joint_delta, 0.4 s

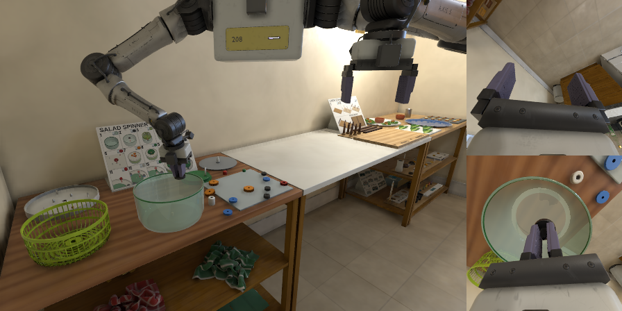R joints 38 55 -97 117 49 -68 72, 232 -254 165, -21 0 -98, 1 100 0, 13. L joints 59 56 -64 119 75 -98 58, 445 270 445, 0 0 -100, 0 100 0, 94. Torso joints 631. Base. Camera 1000 82 498, -93 -17 -32, -18 98 -1

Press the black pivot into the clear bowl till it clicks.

R521513514463545512440488 B500500500
